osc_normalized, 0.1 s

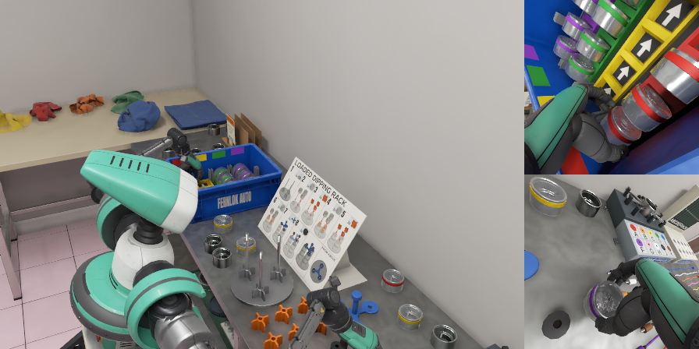R 517 -385 44, 0 -1 -100, 78 -62 1, 60, tips 15 9 125, 24 83 125, 6 84 125, -9 40 60, -21 39 55. L 389 656 63, -32 28 -90, -94 4 35, 67, tips 15 -6 124, 23 -87 125, 7 -88 125, -10 -39 64, -21 -39 58. Base. Camera -87 -1046 1059, 38 79 -49, 90 -43 1

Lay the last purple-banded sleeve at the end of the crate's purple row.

[0.006, 0.054, 0.075, 0.026, 0.017, 0.000, 0.05, 0.000, 0.000, 0.000, 0.000, 0.000, 0.000, 0.000, 0.000, 0.000, 0.000, 0.000, 0.000, 0.000, 0.003, -0.007, 0.019, -0.045, 0.069, -0.001, -0.007, 0.007, -0.41, 0.001, 0.007, -0.003, 0.000, -0.006, 0.000, 0.000, -0.010, 0.000, 0.000, 0.000, 0.000, -0.003, 0.000, 0.007, 0.000, 0.000, 0.000]
